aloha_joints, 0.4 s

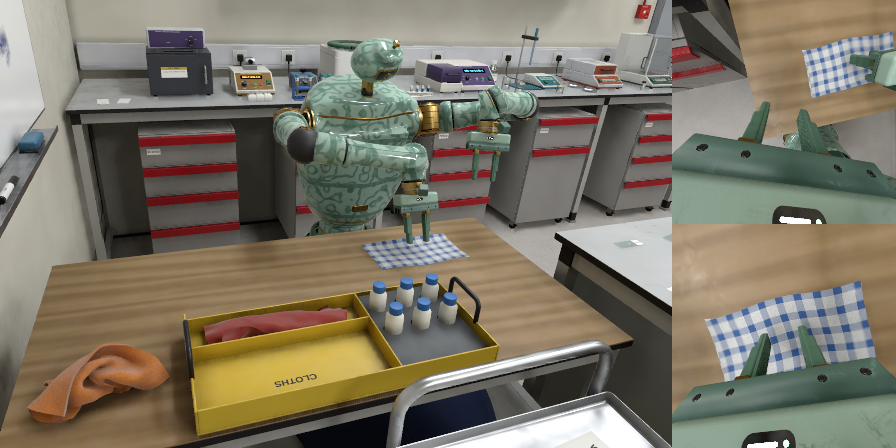R joints 115 14 -99 98 -134 95 58, 576 -8 847, 37 0 -93, -1 -100 0, 39. L joints 133 58 -93 121 -112 100 8, 510 219 980, 30 -15 -94, -42 -91 1, 39. Torso joints 166. Base. Camera 1600 -640 1462, -84 32 -44, 34 94 5
[2.317, 1.020, -1.625, 2.112, -1.950, 1.743, 0.140, 0.36, 2.012, 0.239, -1.735, 1.702, -2.334, 1.661, 1.015, 0.36, 0.166, 0.000, 0.000, 0.000]

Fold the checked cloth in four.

[2.317, 1.020, -1.626, 2.112, -1.949, 1.742, 0.140, 0.36, 1.967, 0.235, -1.757, 1.699, -2.371, 1.628, 1.044, 0.36, 0.166, 0.000, 0.000, 0.000]
